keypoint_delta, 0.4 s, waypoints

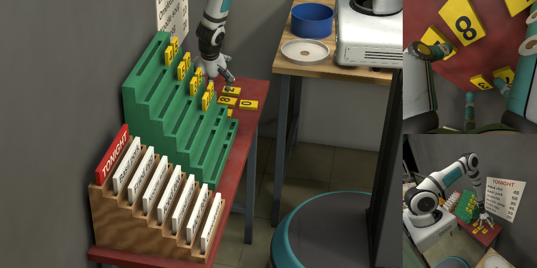R 14 1148 1903, -1 94 34, -96 -10 26, 101, tips 0 -59 147, 113 -36 129, 34 48 147, -34 47 146, -113 -37 129. Base. Camera 1191, -1 58 82, 100 1 0

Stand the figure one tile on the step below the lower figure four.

R535500498504501499495500502t500500500i500500500m500500500r500501500l500500500 B500500500
